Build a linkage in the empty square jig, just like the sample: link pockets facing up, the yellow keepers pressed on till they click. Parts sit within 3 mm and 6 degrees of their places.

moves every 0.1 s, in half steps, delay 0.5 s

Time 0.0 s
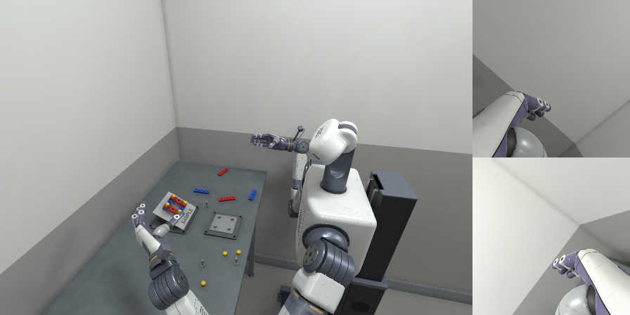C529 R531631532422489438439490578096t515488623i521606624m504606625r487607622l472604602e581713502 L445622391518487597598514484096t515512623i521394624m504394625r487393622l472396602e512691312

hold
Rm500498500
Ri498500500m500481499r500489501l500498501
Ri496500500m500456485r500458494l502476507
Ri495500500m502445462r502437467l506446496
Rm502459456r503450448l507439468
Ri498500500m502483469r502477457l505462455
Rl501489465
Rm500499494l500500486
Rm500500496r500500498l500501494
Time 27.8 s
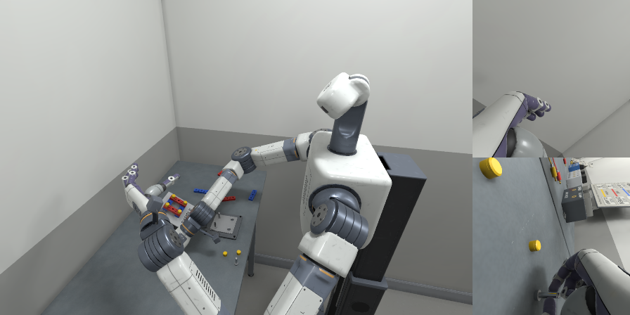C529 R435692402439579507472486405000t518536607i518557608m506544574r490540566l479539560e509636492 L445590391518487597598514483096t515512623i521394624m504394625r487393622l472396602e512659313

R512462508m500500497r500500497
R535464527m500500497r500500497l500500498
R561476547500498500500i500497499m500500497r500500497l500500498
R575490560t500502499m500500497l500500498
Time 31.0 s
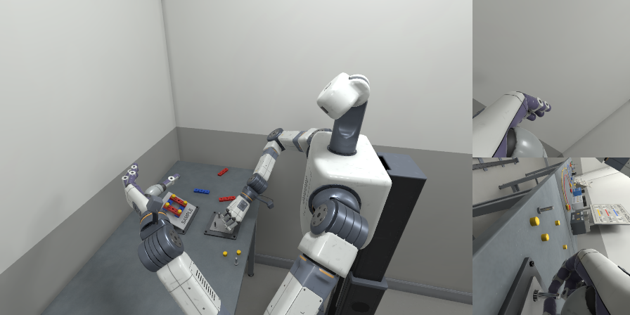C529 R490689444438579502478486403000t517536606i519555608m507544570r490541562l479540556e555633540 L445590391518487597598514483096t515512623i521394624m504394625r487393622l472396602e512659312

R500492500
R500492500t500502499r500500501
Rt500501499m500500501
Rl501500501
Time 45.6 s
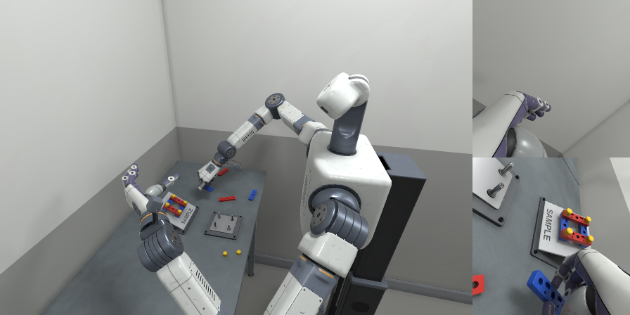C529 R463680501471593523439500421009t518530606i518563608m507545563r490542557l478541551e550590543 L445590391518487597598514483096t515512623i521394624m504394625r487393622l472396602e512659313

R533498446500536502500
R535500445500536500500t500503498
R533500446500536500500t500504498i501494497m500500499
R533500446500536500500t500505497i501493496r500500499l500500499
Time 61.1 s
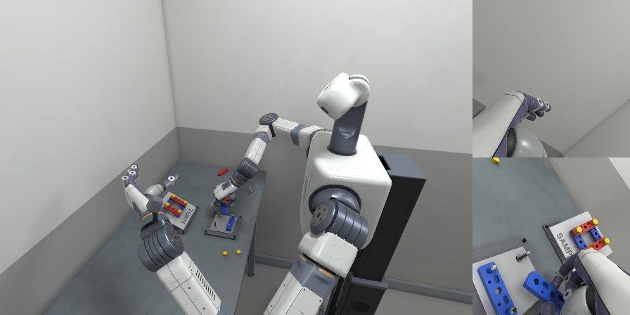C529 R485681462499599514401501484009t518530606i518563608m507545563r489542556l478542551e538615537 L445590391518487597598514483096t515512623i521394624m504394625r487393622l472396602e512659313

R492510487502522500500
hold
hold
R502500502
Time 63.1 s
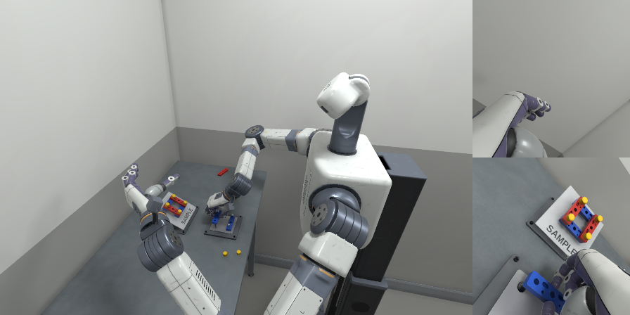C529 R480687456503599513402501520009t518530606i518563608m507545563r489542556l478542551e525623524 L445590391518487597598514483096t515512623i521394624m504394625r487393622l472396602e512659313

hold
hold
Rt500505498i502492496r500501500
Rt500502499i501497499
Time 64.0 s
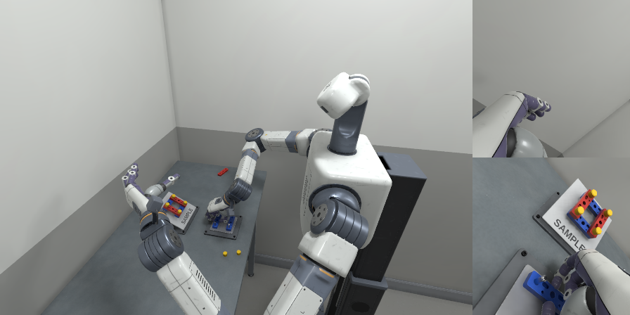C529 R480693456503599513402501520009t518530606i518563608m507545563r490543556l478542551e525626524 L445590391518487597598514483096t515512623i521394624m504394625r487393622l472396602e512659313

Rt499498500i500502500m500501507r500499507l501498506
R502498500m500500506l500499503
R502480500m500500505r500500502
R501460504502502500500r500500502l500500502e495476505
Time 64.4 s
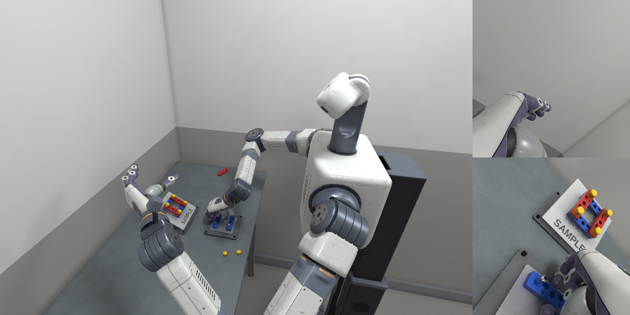C529 R480693456503599513402501520016t518525606i517568608m507544564r490541557l478542551e525626524 L445590391518487597598514483096t515512623i521394624m504394625r487393622l472396602e512659313

R499450531506504499500m500500502r500500502e503460516
R500454559510508498500
R502472583512510498500r500500502l501500501
R502488595512508496500t500501500l501500501
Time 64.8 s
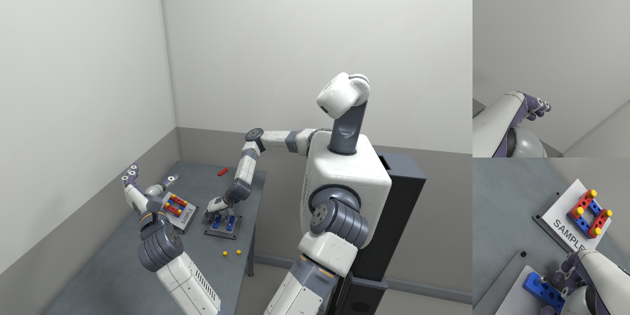C529 R480690456504599513402501521019t517523606i517570608m507544573r490540563l478540556e525626524 L445590391518487597598514483096t515512623i521394624m504394625r487393622l472396602e512659313

R501498601512508496500
R500500599512510496500l500499501e549478538
R500500599512510496500e548476534
R498498598512508496500e550482532
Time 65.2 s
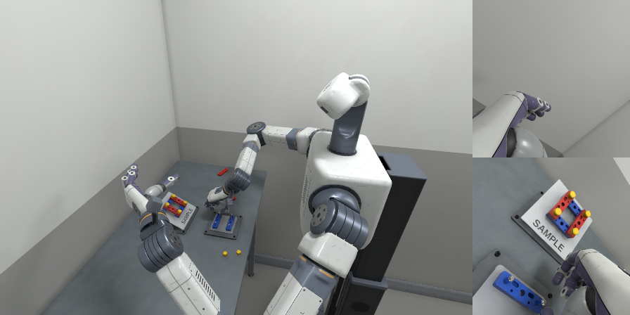C529 R480682470506598520404501526019t517523606i517570608m507544574r490540566l478540558e529618530 L445590391518487597598514484096t515512623i521394624m504394625r487393622l472396602e512659313

R500500599512510496500e549488528
R500500599512510496500e547488525
R500500599512508496500e544486521
R500500599512508496500e544490519
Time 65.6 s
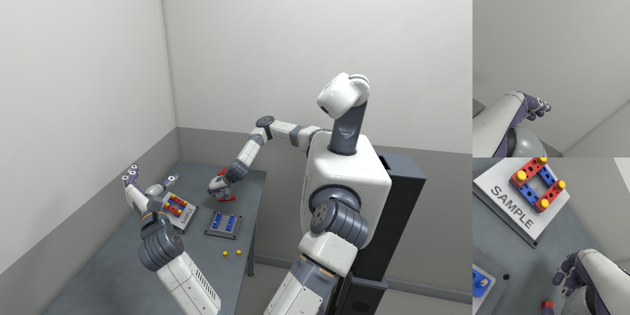C529 R481682489510596526405501532018t517524607i517570608m507544574r490540566l478539559e541614539 L445590391518487597598514483096t515512623i521394624m504394625r487393622l472396602e512659313

R500500597512510496500e535490514
R500500599513510496500
R501498601513510496500
R500500597512508496500
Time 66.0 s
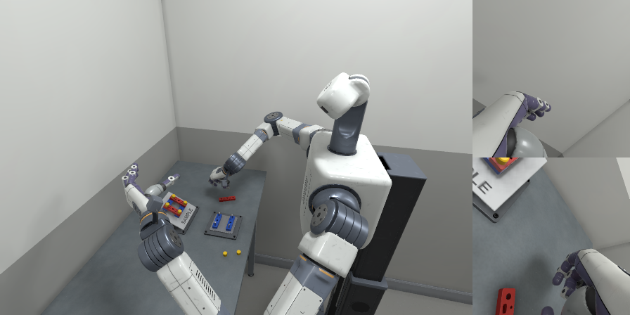C529 R481682511515593533408502538018t517524607i517570608m507544574r490540566l478539560e551611544 L445590391518487598598514484096t515512623i521394624m504394625r487393622l472396602e512659313

R500502597510508496500
R500508597511510494500e513496504
R501522591511510494500
R499536579510508496500
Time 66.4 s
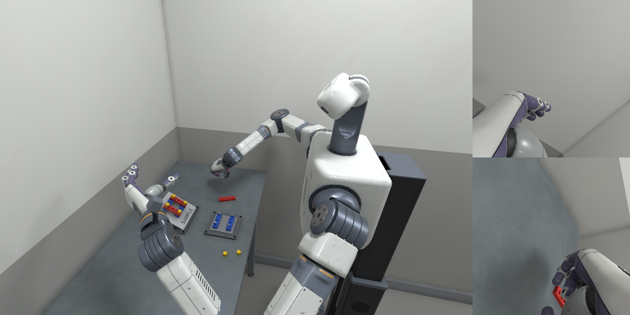C529 R481681536522589541411501546018t517524607i517570608m507544574r490540566l478539560e559609547 L445590391518487597598514484096t515512623i521394624m504394625r487393622l472396602e512659313

R500544559510506496500
R500538536508504497500
R501524516
hold
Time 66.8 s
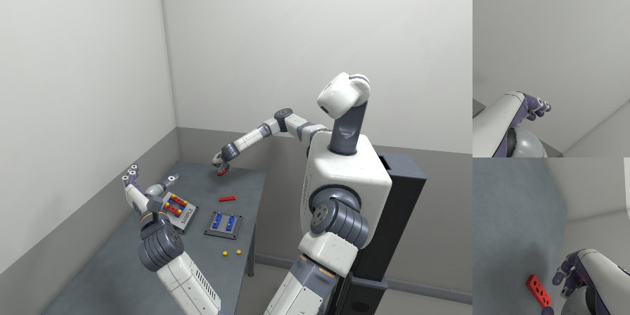C529 R482685556528585545415501552018t517524606i517570608m507544574r490540566l478539560e562609548 L445590391518487598598514484096t515512623i521394624m504394625r487393622l472396602e512659313

R500500500
hold
R500502500
R498512498
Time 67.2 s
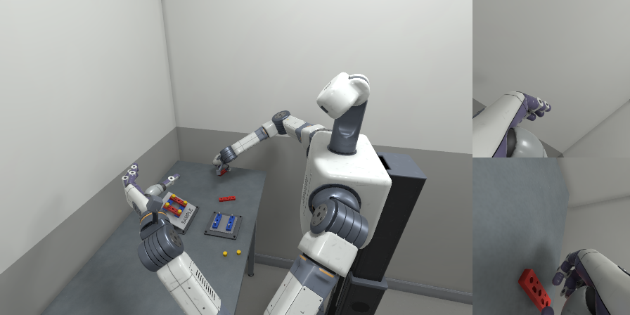C529 R482691563532582548416501554018t517524606i517570608m507544574r490540566l478539560e559612547 L445590391518487597598514484096t515512623i521394624m504394625r487393622l472396602e512659313

R498524498
R500524498
R500518498e491500497
R500508500
hold
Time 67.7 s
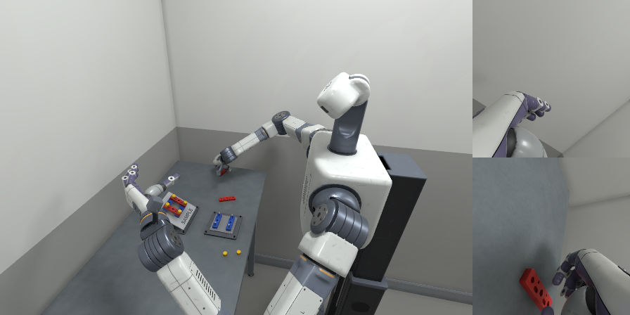C529 R482691563531582548416500554018t517524606i517570608m507544574r490540566l478539560e559613547 L445590391518487597598514483096t515512623i521394624m504394625r487393622l472396602e512659313

hold
Rt501505500i501495500
hold
Ri500495500
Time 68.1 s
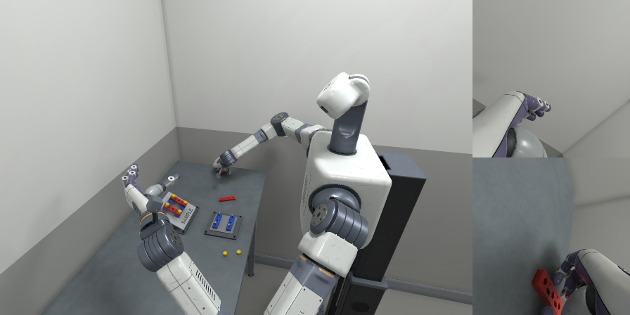C529 R482696563531582548416500554018t517524606i517570608m507544574r490540566l478539560e557614546 L445590391518487597598514483096t515512623i521394624m504394625r487393622l472396602e512659313

Ri500495500
Rt500501500i501495500
Rt500502500i501497500
Rt499500499i500498499
Rt500503498i500496498m500500498r500500498l501501498
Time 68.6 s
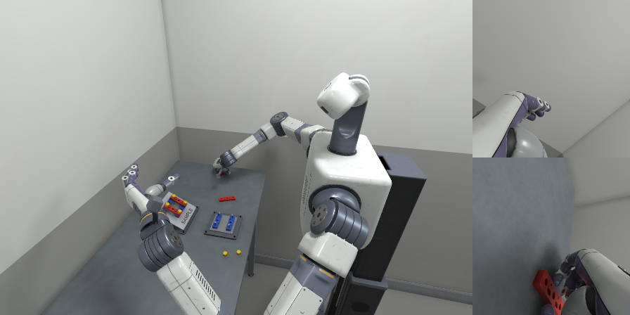C529 R482696563531582548416500554011t518528607i518566608m507544574r490540566l478539560e557614546 L445590391518487597598514483096t515512623i521394624m504394625r487393622l472396602e512659313

Rt500506497i501493496m500500497r500500497
Rt501504498i501496498m500500497l501501497
R500488500t500501499i500498499m500500497r500500497
R500466500500502500500m500500497r500500497l500500498
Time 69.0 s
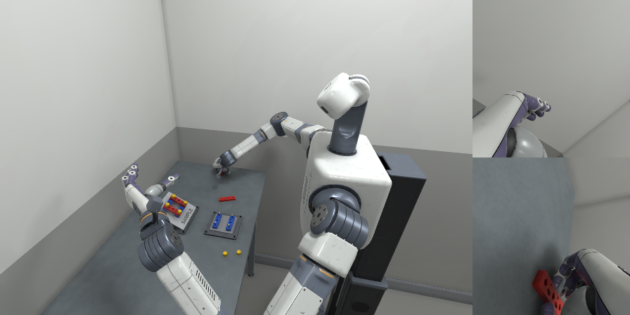C529 R482696563531582548416500554010t518529607i518563608m507544574r490540566l478539560e557614546 L445590391518487597598514483096t515512623i521394624m504394625r487393622l472396602e512659313

R500442490500510500500m500500497r500500497l500500498
R503426471500522500500m500500497r500500497l500500498
R505434442500530500500t500502499i501495498m500500497l500501498
R506464414500534500500t500503499i501494498m500500497r500501498l500501498e446494481
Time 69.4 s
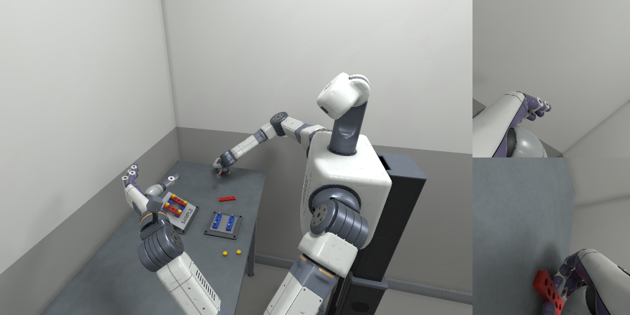C529 R482696563531582548416500554009t518530606i518563608m507544571r490540563l479540557e558613547 L445590391518487597598514483096t515512623i521394624m504394625r487393622l472396602e512659313

R505488400502536498500t500504499i501493498m500500497r500501498l500501498
R506498393502536498500t500505498i501493497m500501498r500501498l500501498
R508500391500536498500t500506497i501492496m500501498r500501498
R510500391500534498500t500507497e430514459
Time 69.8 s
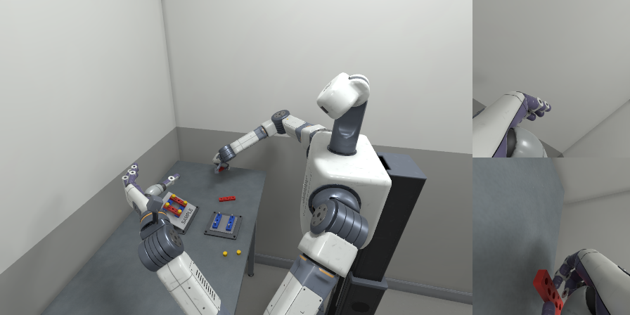C529 R483682557537583543424500565009t518530606i518563608m507544567r490540560l479540554e557610547 L446589391518487597598514483096t515512623i521394624m504394625r487393622l472396602e512659313

R510500389500536498500r500501499e425502452
R508500391500536498500i502491496r500501499e422488444
R506500391500536500500e423476440
R508500393500534500500e424470434
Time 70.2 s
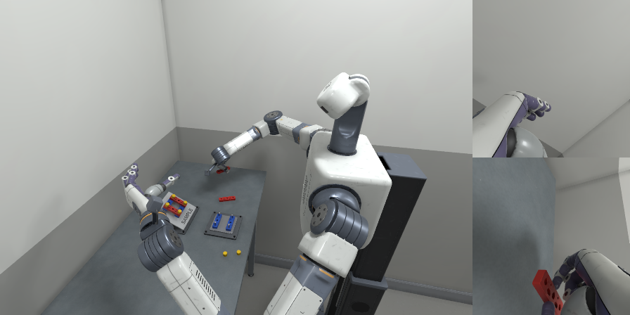C529 R485680534547582532443500582009t518530606i518563608m507545564r490541557l478542552e543613540 L445590391518487597598514483096t515512623i521394624m504394625r487393622l472396602e512659313

R508500393500536498500e432474432
R508500393500536498500e437480429
R508500391500536500500e446480430
R508500391498534500500e449474427
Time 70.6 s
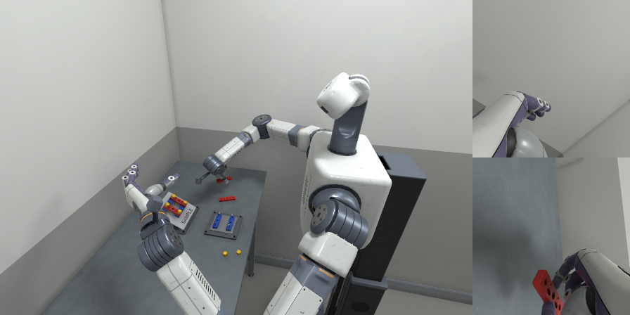C529 R487680513553582521463500593009t518530606i518563608m507545563r490542556l478542551e527610529 L445590391518487597598514483096t515512623i521394624m504394625r487393622l472396602e512659313

R508500393498534500500e452468421 Le500498500
R509504397500534498500e458472418
R505508410500532500500e468478428
R503516435500524500500
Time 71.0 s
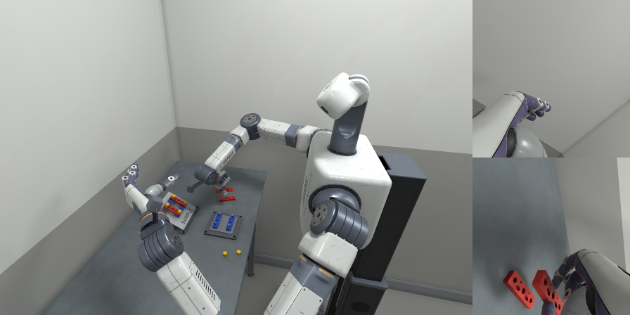C529 R489680487557582505491500600009t518530606i518563608m507545563r490542556l478542551e514606515 L445590391518487597598514483096t515512623i521394624m504394625r487393622l472396602e512659313

R502516463498516500500
R502510486t501505498i501492496
Rt500504498i500493497r499501499
Rt500502499i500496498r499501500
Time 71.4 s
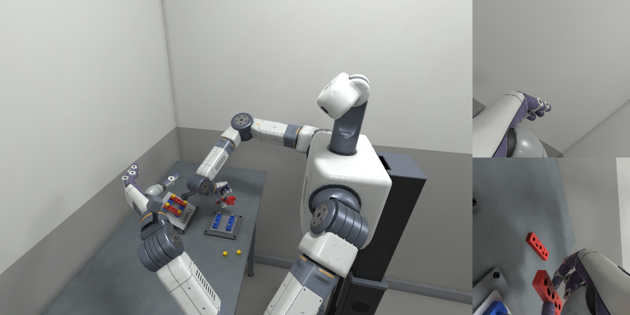C529 R491681467557582493512500599009t518530606i518563608m507545563r490542556l478542551e505600499 L445590391518487597598514483096t515512623i521394624m504394625r487393622l472396602e512659313

Rm500500501r500500501
R500502500l501500501
R500508500500496500500m500500502
R500510500
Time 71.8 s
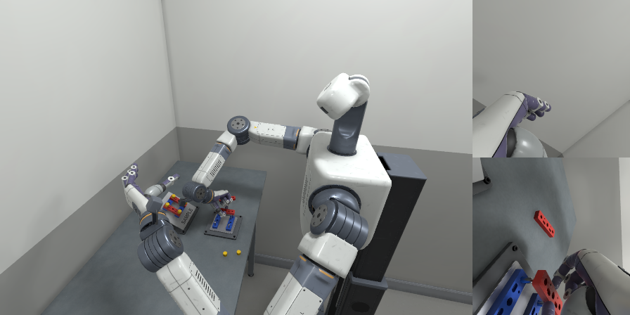C529 R491683460555582487522501598009t518530607i518563608m507545563r490542556l478542551e504602496 L445590391518487597598514483096t515512623i521394624m504394625r487393622l472396602e512659313

R500508500
R500508500
R500508500
hold
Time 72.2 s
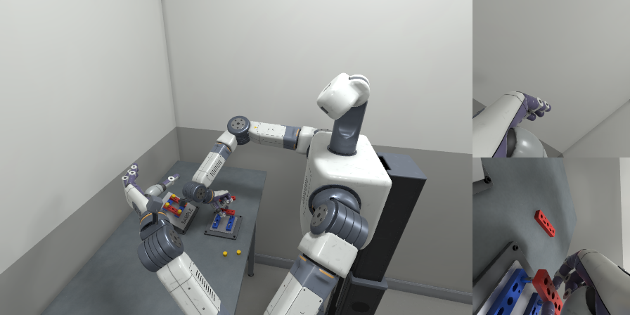C529 R491683460555582487522501598009t518530607i518563608m507545564r490543557l478542552e504602496 L445590391518487597598514484096t515512623i521394624m504394625r487393622l472396602e512659313

R500502500
hold
hold
hold
